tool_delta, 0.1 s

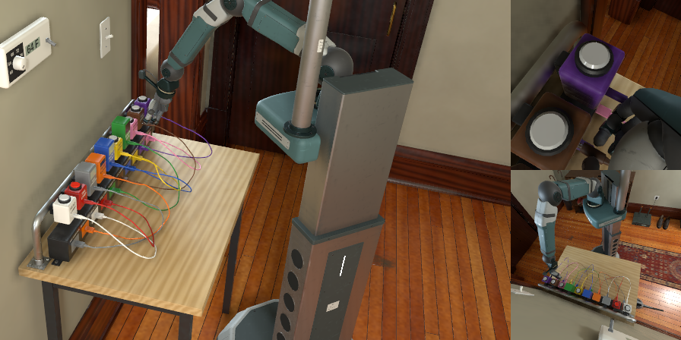R -256 1086 1859, -42 78 -47, 17 57 80, 7, tips 17 31 106, 18 63 108, 7 43 70. Base. Camera 1216, 6 55 83, 99 -11 0

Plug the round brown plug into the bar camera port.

R500500500500500500501t500500500i499501500m500500503 B500500500
